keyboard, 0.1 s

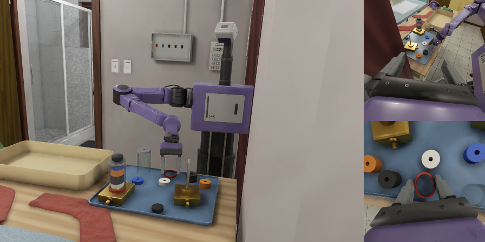R -22 485 1060, 3 88 -48, -100 0 -6, 55. L 345 183 1083, -85 49 -20, -18 9 98, 94. Base. Camera 521, 1 24 97, 100 -5 0

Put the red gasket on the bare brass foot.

R> d2 r21 s4 x1
